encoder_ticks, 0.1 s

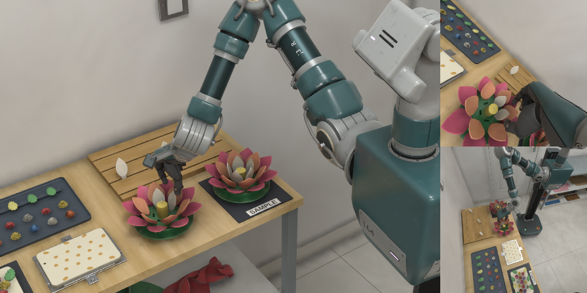R joints -6 127 -34 129 -123 58 -50, 321 -491 93, -4 -4 -100, 23 -97 2, 21, tips 15 21 124, 15 72 125, 6 44 74, -10 40 66, -21 39 59. Torso joints 663. Base. Camera 659 681 1035, -30 -76 -57, -91 40 -5
1979,3493,1666,3514,649,2712,1482,21,15,21,124,15,72,125,6,44,74,-10,40,66,-21,39,59,663,0,0,2048

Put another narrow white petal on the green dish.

1941,3479,1725,3472,752,2791,1536,22,15,21,124,15,73,125,6,44,74,-10,40,66,-21,39,59,664,0,0,2048
